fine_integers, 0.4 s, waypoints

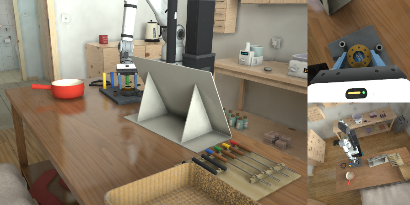R -41 419 59, -44 27 -85, 52 85 0, 69. Base. Camera -1220 1269 449, 72 -62 -31, -65 -76 1
-4126,41938,5861,-7071,-25109,-1961,6883,0,0,0

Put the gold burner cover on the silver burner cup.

-4106,41910,5193,-7080,-25078,-1952,5933,1,0,0
